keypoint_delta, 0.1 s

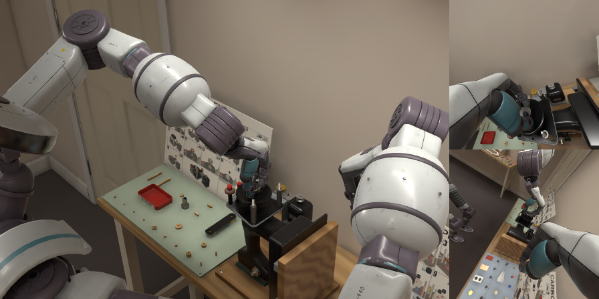R 254 768 895, 9 99 -14, -57 17 81, 0, tips 21 49 153, 26 65 155, 9 55 85. L 34 871 1133, -1 100 1, -46 0 -89, 24, tips 26 -35 153, 35 -79 154, 8 -78 154. Base. Camera 1948, -2 56 83, 100 4 0

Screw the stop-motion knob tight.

R501501500t500503499i500498499m500500500 L500500500508499513496499485t499459483i497520493m499519491 B500500500
